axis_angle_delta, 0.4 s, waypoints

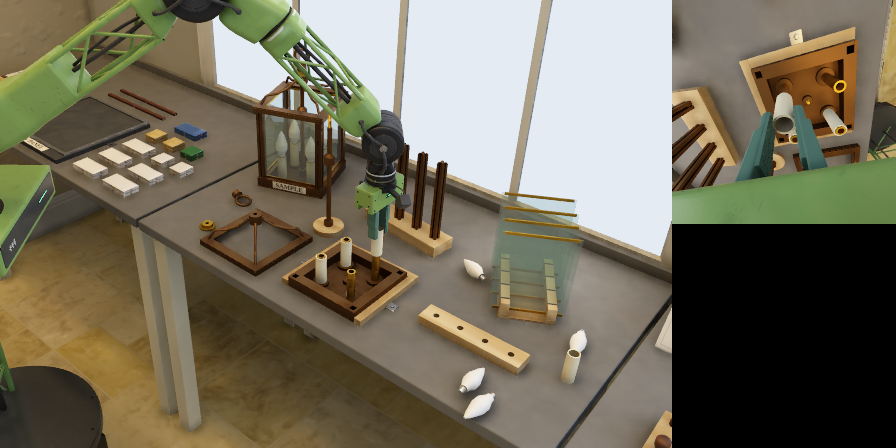R 972 -25 134, 1 0 -100, -67 -75 -1, 24. Base. Camera 838 -1357 1029, 3 84 -54, 100 -2 2

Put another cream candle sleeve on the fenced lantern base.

position: 0.0 0.0 -0.8; gripper: 2.1
base: 0.0 0.0 0.0
